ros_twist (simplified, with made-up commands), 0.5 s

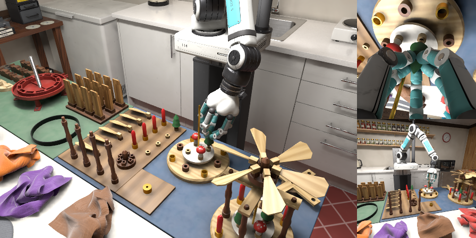R 505 269 958, 23 -23 -95, 89 44 11, 14, tips 0 -15 147, 13 -4 146, 9 12 147, -9 12 147, -15 -5 146. Base. Camera 1142 616 1509, -66 -49 -57, -58 81 -2

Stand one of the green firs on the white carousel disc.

twist: {linear: {x: 0.001, y: -0.001, z: -0.014}, angular: {x: 0.00, y: 0.00, z: 0.00}}
gripper: {position: 0.000}
thumb: {thumb_x: 0.000, thumb_y: 0.000, thumb_z: 0.000}
index: {index_x: 0.000, index_y: 0.000, index_z: 0.000}
middle: {middle_x: 0.000, middle_y: 0.000, middle_z: 0.000}
ring: {ring_x: 0.000, ring_y: 0.000, ring_z: 0.000}
little: {little_x: 0.000, little_y: 0.000, little_z: 0.000}
cmd_vel: {linear: {x: 0.000, y: 0.000}, angular: {z: 0.000}}
